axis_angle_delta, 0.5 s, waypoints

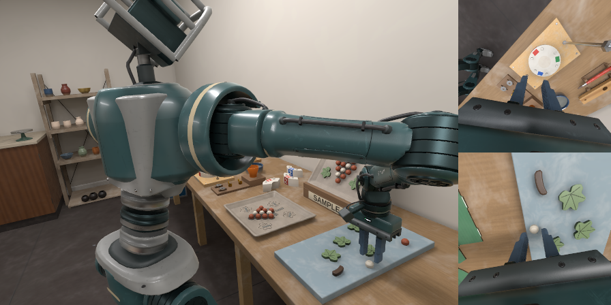R 340 -417 59, 0 1 -100, 31 95 1, 29. L 591 460 222, 1 -1 -100, 99 17 1, 30. Base. Camera -326 -569 528, 70 66 -27, 66 -75 -8

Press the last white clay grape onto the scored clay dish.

right position: 0.1 0.0 -2.3; rotation: -0.34 0.94 -0.08 0.1; gripper: 2.5
left position: 0.0 0.0 0.0
base: 0.0 0.0 0.0
